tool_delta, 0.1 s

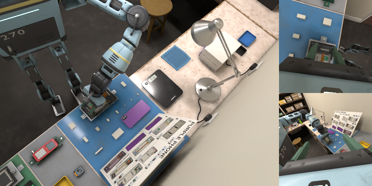R -478 631 222, 94 27 21, 21 2 -98, 110. L -151 986 320, -38 85 -38, -70 1 71, 48. Base. Camera 1027, 11 91 39, 99 -12 0

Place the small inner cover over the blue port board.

R500500500 L499500503500500500498 B500500500
